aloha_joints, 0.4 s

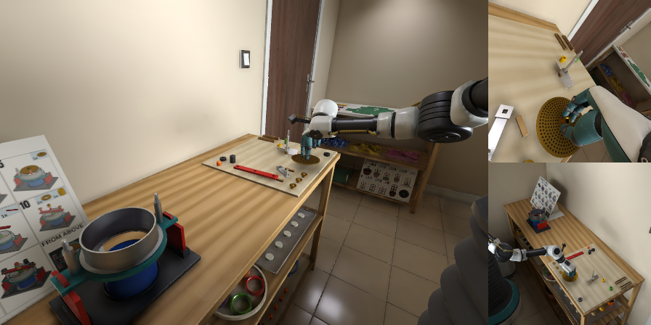R joints 5 54 63 21 -58 66, 347 -735 65, 0 0 -100, 26 -97 0, 9, tips 15 34 124, 24 58 125, 6 57 125, -10 40 62, -21 40 55. Torso joints 389. Base. Camera 338 174 425, 26 -87 -41, -96 -29 2
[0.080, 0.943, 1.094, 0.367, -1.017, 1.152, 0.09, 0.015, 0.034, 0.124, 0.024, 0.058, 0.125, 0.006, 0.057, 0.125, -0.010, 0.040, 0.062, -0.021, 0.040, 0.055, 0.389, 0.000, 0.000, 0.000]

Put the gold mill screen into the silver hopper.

[0.069, 0.961, 1.115, 0.387, -1.031, 1.156, 0.00, 0.016, 0.046, 0.120, 0.022, 0.051, 0.123, 0.006, 0.050, 0.122, -0.010, 0.041, 0.057, -0.021, 0.040, 0.052, 0.389, 0.000, 0.000, 0.000]
